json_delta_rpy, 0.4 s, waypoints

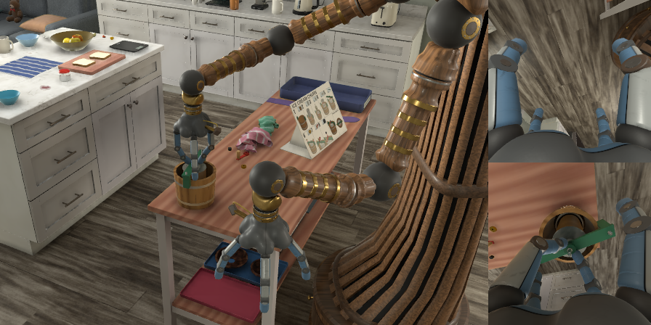R 757 -64 823, 0 0 -100, 100 9 0, 20, tips 0 -19 180, 115 0 177, -1 21 181, -115 0 177. L 542 514 820, 0 0 -100, 0 -100 0, 195, tips 0 110 179, 110 0 179, 0 -110 179, -110 0 179. Base. Camera 615 1502 1714, -2 -87 -50, -100 1 2

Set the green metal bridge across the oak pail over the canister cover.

{"right": {"position": {"x": 0.0, "y": 0.1, "z": -0.4}, "grip": 0.01, "thumb": {"thumb_x": 0.0, "thumb_y": -4.0, "thumb_z": 0.5}, "index": {"index_x": -1.0, "index_y": 0.0, "index_z": 1.0}, "middle": {"middle_x": 1.0, "middle_y": -3.0, "middle_z": -2.5}, "ring": {"ring_x": -0.1, "ring_y": 0.0, "ring_z": -0.1}}, "left": {"position": {"x": 0.2, "y": 0.4, "z": -0.4}}, "base": {"forward": -0.2, "left": -0.5, "turn_left": 0.0}}
